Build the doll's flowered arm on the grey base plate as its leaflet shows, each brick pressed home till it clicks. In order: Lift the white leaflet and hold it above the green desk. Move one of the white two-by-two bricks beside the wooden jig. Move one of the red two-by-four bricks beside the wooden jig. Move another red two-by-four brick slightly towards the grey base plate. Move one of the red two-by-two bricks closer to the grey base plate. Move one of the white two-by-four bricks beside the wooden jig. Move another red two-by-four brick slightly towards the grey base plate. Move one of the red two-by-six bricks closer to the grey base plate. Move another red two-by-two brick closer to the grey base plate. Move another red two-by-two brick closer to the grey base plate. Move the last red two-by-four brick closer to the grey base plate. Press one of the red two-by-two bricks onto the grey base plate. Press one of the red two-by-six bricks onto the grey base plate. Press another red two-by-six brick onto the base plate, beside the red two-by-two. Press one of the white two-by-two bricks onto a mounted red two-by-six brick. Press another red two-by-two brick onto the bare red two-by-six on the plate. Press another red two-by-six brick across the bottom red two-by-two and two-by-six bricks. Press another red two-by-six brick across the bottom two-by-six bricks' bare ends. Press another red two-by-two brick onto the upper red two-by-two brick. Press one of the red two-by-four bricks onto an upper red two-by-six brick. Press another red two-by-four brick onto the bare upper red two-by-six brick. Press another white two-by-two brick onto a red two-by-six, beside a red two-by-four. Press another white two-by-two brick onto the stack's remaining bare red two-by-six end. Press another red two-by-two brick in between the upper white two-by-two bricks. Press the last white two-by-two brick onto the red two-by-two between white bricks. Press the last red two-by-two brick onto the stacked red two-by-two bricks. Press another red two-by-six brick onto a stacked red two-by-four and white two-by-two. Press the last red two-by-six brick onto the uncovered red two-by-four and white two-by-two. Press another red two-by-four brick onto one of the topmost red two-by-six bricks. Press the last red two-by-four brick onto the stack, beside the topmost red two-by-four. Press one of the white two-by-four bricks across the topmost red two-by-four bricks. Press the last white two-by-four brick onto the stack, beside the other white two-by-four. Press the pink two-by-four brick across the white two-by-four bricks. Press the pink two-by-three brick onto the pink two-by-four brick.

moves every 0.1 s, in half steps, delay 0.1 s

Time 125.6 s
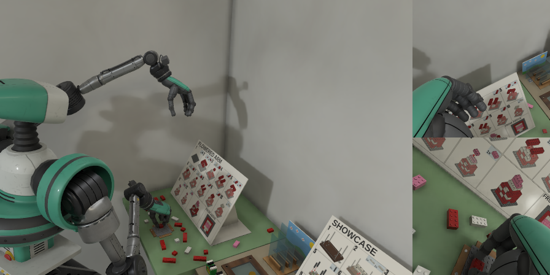C522 R461716530501600500588499547004t516534624i516559625m507545562r490543555l478542551e448688435 L481595537505593465409490460045t515483624i521423625m504423625r487423622l472420609e380584533

R495500497
R495500497
R495500497
R495502497t501510497
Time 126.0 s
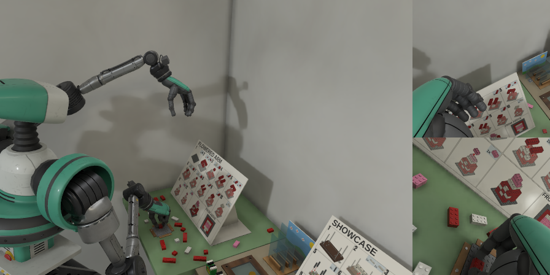C522 R461716530501600501588499547003t515534624i515560626m507545562r490543555l478542551e448688435 L481595538505593465409490460045t515483624i521423625m504423625r487423622l472420609e380584533

R495502497
hold
hold
R498502499t502508498
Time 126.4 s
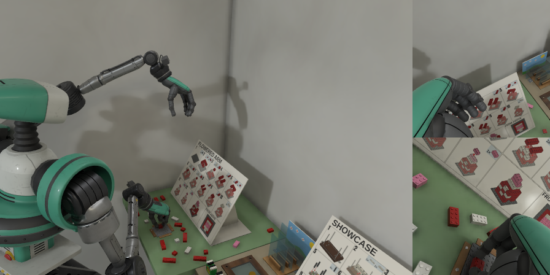C522 R460716530501600501588498547003t515535624i515561626m507545562r490543555l478542551e448688435 L481595538505593465409490460045t515483624i521423625m504423625r487423622l472420609e380584533

hold
R499500502
R502500504
R505500503
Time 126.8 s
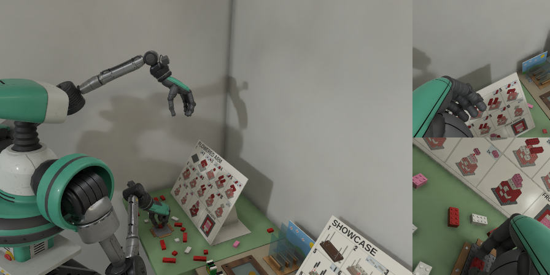C522 R461717530501600500588499547004t515534624i516560626m507545562r490543555l478542551e448688435 L481595537505594465409490460045t515483624i521423625m504423625r487423622l472420609e380584533

R505500503
R505500503
R505500503
R505500503t501511497
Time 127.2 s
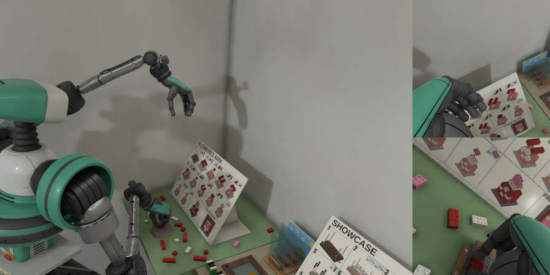C522 R461717530501600500588499547005t516532624i516558625m507545562r490543555l478542551e448688436 L481594537505594465409490460045t515483624i521423625m504423625r487423622l472420609e380584533

hold
hold
R500500500t501509498i501494498
R497500498t500503499i500498499
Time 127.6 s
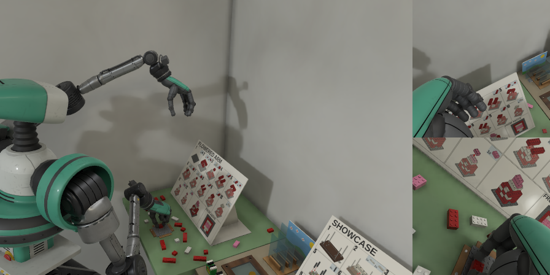C522 R461716531501600500588499547005t515532625i516558625m507545562r490543555l478542551e448688436 L481594537505594465409490460045t515483624i521423625m504423625r487423622l472420609e380584533

Rt500499500i500501500
R498498499t500498500i500501500
R498494499t500498500i500501500
R500490500t500497500i500502500
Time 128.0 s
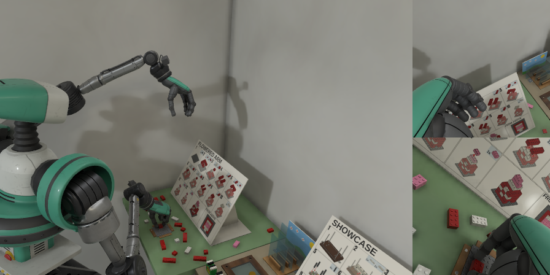C522 R461716530501600500588499547008t515530625i516560625m507545562r490543555l478542551e448688436 L481595538505593465409490460045t515483624i521423625m504423625r487423622l472420609e380584533

R500480500t500495500i499506500m500500502r500499501l500499501
R502472501501500498500t500497500r500499502l500500503
R510472503504500493500m500499507r500498506l500499504
R517476506508500486500i500502500m500499504r500499504l501498506
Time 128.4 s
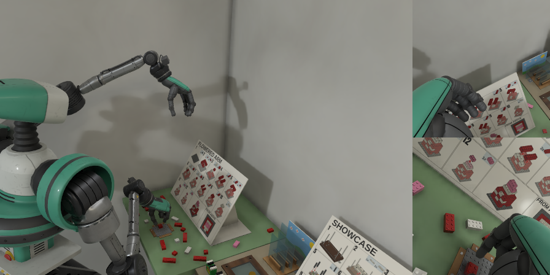C522 R462711531503600502588496547014t515526625i515566625m507544565r490542558l478542553e449688437 L481595537505593465409490460045t515483624i521423625m504423625r487423622l472420609e380584533

R517484506509500485500m500499507r500499506
R512490503508500486500t500501500m500500505r500499505l500499502
Rm500500505r500499504l500500502
hold
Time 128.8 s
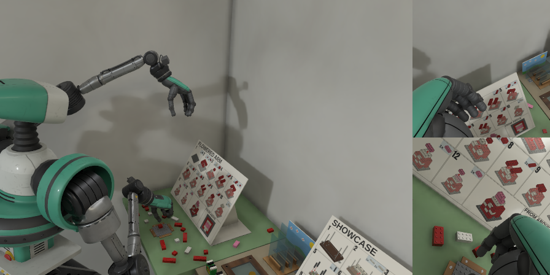C522 R465709532512599507587486546014t515527625i515567625m507543573r490540565l478540558e450687435 L481595537505594465409490460045t515483624i521423625m504423625r487423622l472420609e380584533

Rr500500501
Rl501499501
R500502500
R500512500499500497500
R497522501e504500498
R497528501
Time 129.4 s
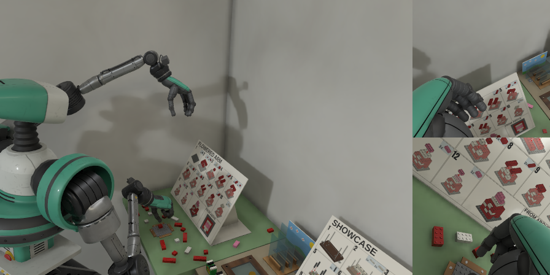C522 R465711532513599507587485547013t515527625i515567625m507543574r490540566l479539560e450687435 L481595537505594465409490460045t515483624i521423625m504423625r487423622l472420609e380584533

R502526501
R503524499
R502526497t500498500
R504528498
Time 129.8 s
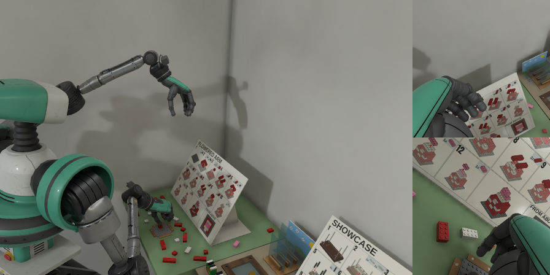C522 R465714532513599508587485546011t515529624i515567625m507543574r490540566l479539560e450687434 L480594537505594465409490460045t515483624i521423625m504423625r487423622l472420609e380584533

R505522499t500496501
R504504500t500494502
R502486501
R505486503t499493502
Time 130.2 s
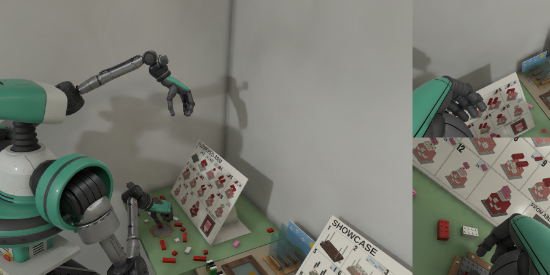C522 R465714532513599507587486547011t516529624i515567625m507543574r490540566l479539560e450687434 L481595537505593465409490460045t515483624i521423625m504423625r487423622l472420609e380584533

R508494502t499496501
R507514500t500501500
R505528499
R504526498t500503499
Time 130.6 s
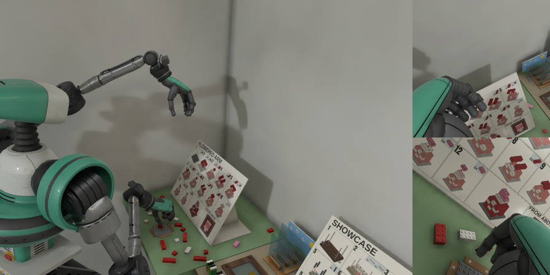C522 R466713532513599507587485547016t515524625i515567625m507543574r490540566l479539560e451687434 L481594537505594465409490460045t515483624i521423625m504423625r487423622l472420609e381584533

R504522498
R504506500
R503486502
R497474501e507496509
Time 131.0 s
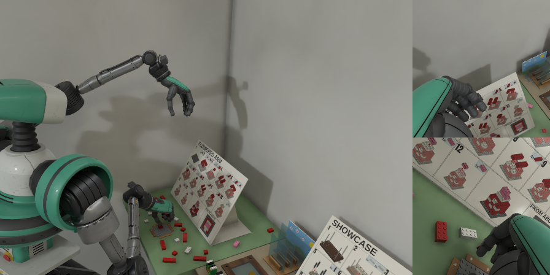C522 R466714532512599507587486547014t515527624i515567625m507543574r490540566l479539560e450687434 L481595537505594465409490460045t515483624i521423625m504423625r487423622l472420609e380584533

R490468497
R491480495502500501500
R497492498
hold
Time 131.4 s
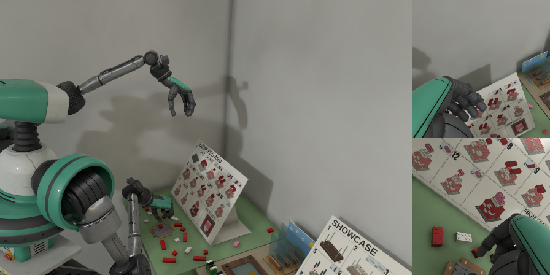C522 R465709532512599507587486546013t515527624i515567625m507543574r490540566l479539560e451687435 L481594537505594465409490460045t515483624i521423625m504423625r487423622l472420609e380584533

hold
R512492491497482501500t500496500i500503500
R525486482495464501500t500491500i500509500
R535488472495452501500t500486500i500513500
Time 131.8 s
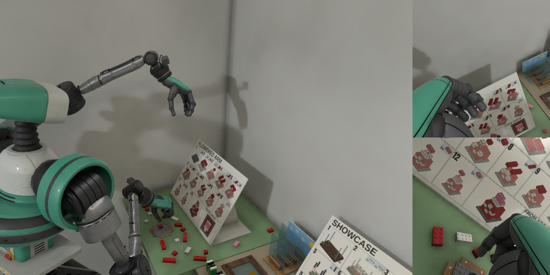C522 R467708531511599507583487554016t515525624i515568625m507544574r490540566l479539560e455685431 L481595538505593465409490460045t515483624i521423625m504423625r487423622l472420609e380584533

R540494468496446502500
R541498466495444504500
R542498469493444503500i500502500e569432432
R542500469493444503500
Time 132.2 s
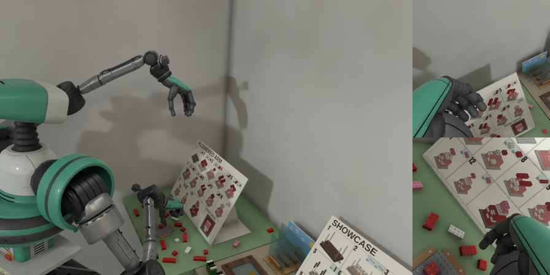C522 R475707524506600506557492582034t515513624i515580625m507544574r490540566l479539560e469674416 L481595537505594465409490460045t515483624i521423625m504423625r487423622l472420609e380584533

R542502469495444504500
R542506469495444504500
R541512471495444504500
R532518477496452502500
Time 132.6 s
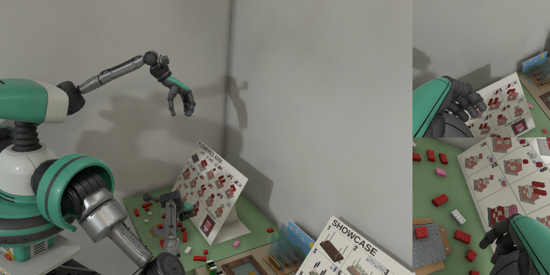C522 R483708518503600502519497598035t515512624i515581625m507544574r490540566l479539560e480657408 L481595537505594465409490460045t515483624i521423625m504423625r487423622l472420609e380584533

R522522487496462502500
R510516495499478502500
hold
hold
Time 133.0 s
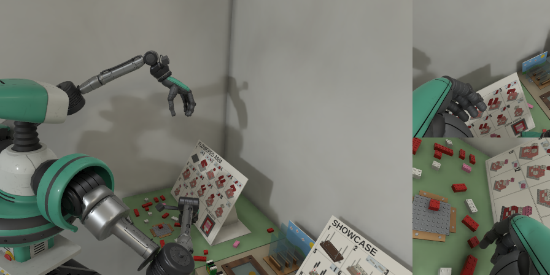C522 R487711515501600501496499600035t515512624i515581625m507544574r490540566l479539560e483654407 L481595538505593465409490460045t515483624i521423625m504423625r487423622l472420609e380584533

hold
R499512497499500502500
R500524496
R500530496
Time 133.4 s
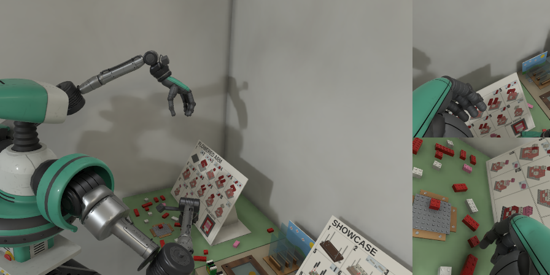C522 R487713515500600501496499600035t515512624i515581625m507544574r490540566l479539560e482655408 L481594537505594465409490460045t515483624i521423625m504423625r487423622l472420609e380584533

R501526498
R500518500
R500508500
R500504500
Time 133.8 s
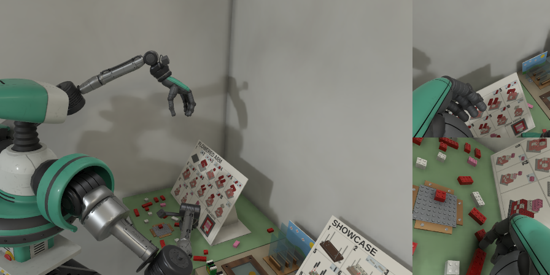C522 R488717514500600501496499600035t515512624i515581625m507544574r490540566l479539560e481656408 L481595537505594465409490460045t515483624i521423625m504423625r487423622l472420609e380584533

hold
Rt500501501
hold
Rt500504500i500497500
R498504499t500505500i500495500
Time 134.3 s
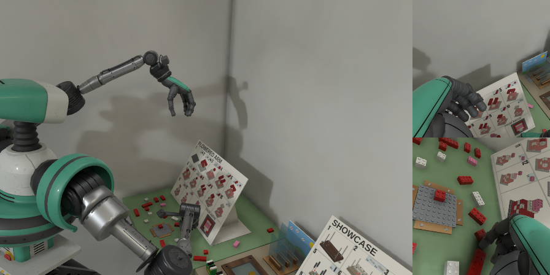C522 R488717514500600500496500600035t515512625i515581625m507544574r490540566l479539560e481656408 L481594537505594465409490460045t515483624i521423625m504423625r487423622l472420609e380584533

Ri500495500
Rt500505500i500495500
Ri500495500
Rt500505500i500495500
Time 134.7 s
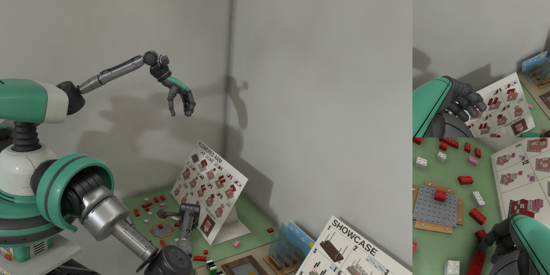C522 R488717514500600500496500600031t515513625i515574626m507544574r490540566l479539560e481656408 L481594537505594465409490460045t515483624i521423625m504423625r487423622l472420609e380584533

Rt500503500i500498500
Rt501508499i501494499m500500499r500500499l500501499
Rt501513499i501490498m500500497r500500497l500500497
Rt501514498i501490498l501500497
Rt501514498i501489498m500500497r500500497l501500497
R497500501m500500497r500500497l501501497
